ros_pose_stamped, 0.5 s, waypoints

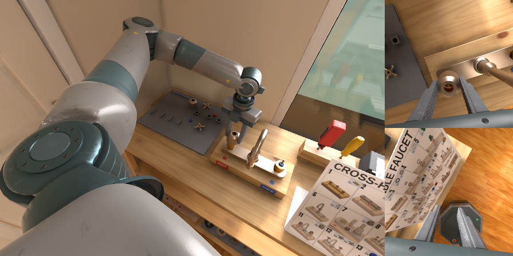R 463 -276 307, 0 0 -100, -82 -58 0, 40. L 542 282 139, 0 0 -100, 8 -100 0, 49. Base. Head 47 48. Camera 109 58 706, 45 49 -75, 73 -68 0
right_pose: {position: {x: 0.4630, y: -0.2765, z: 0.3066}, orientation: {x: -0.888, y: 0.460, z: -0.002, w: 0.002}}
right_gripper: {position: 0.0395}
left_pose: {position: {x: 0.5424, y: 0.2815, z: 0.1389}, orientation: {x: 0.999, y: 0.040, z: 0.000, w: 0.000}}
left_gripper: {position: 0.0485}
base: {forward: 0.0000, left: 0.0000, turn_left: 0.000}
head: {pan: 0.825, tilt: 0.840}

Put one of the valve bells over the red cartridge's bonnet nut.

right_pose: {position: {x: 0.4629, y: -0.2764, z: 0.3066}, orientation: {x: -0.888, y: 0.460, z: -0.002, w: 0.002}}
left_pose: {position: {x: 0.5405, y: 0.2823, z: 0.1105}, orientation: {x: 0.999, y: 0.036, z: 0.002, w: 0.003}}
left_gripper: {position: 0.0398}
